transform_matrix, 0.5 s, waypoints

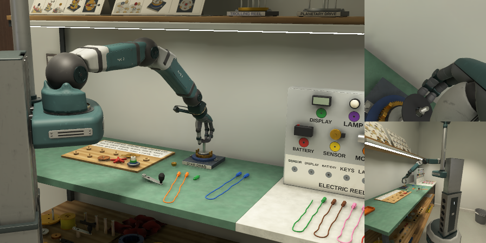R 630 494 924, 1 1 -100, 77 64 2, 48, tips 15 12 124, 24 75 125, 6 75 125. Base. Camera 19 -1325 1462, 26 94 -23, 96 -27 0
matrix: -0.637 0.771 0.015 0.630 0.771 0.637 0.015 0.494 0.002 0.021 -1.000 0.924; gripper: 0.048; thumb: 0.015 0.012 0.124; index: 0.024 0.075 0.125; middle: 0.006 0.075 0.125
base: 0.000 0.000 0.000

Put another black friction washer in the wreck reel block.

matrix: -0.636 0.772 0.016 0.632 0.772 0.636 0.013 0.494 -0.001 0.021 -1.000 0.920; gripper: 0.033; thumb: 0.015 0.019 0.124; index: 0.023 0.071 0.125; middle: 0.006 0.071 0.125
